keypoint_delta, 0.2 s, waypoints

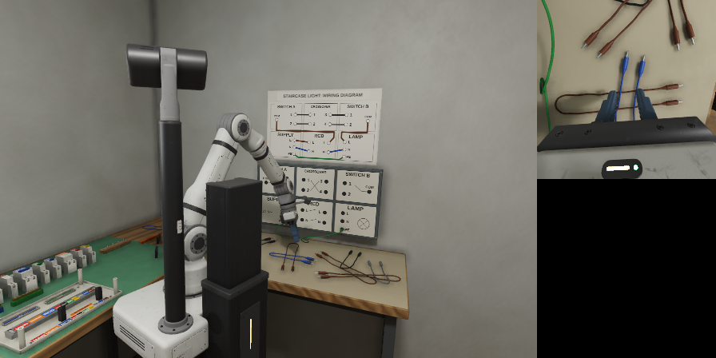R 130 462 1291, 28 96 -11, -17 -6 -98, 32. Base. Camera 556, 0 16 99, 100 -2 0

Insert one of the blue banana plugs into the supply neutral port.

R518525474527490478503492485 B500500500
